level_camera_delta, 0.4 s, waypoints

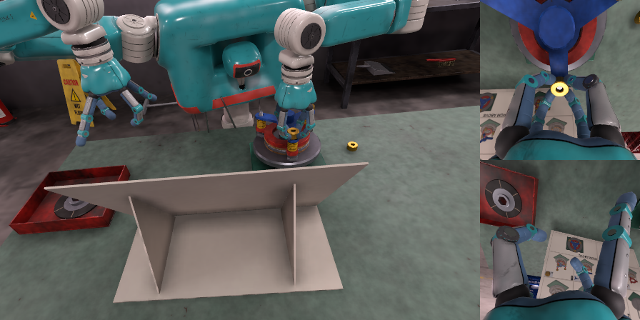R -266 266 465, 0 100 0, 88 0 -48, 53, tips 0 -33 113, 92 0 112, 0 33 114, -96 0 108. L 94 346 500, 0 100 1, 72 -1 70, 22, tips 0 17 123, 18 0 123, 0 -18 123, -17 0 123. Base. Camera 490, -6 64 76, 100 9 0

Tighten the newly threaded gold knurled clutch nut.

R500500500t500500500i503500497m500501500r501500500 L500498500500481500488t500501500i501500500m500499500r499500500 B500500500
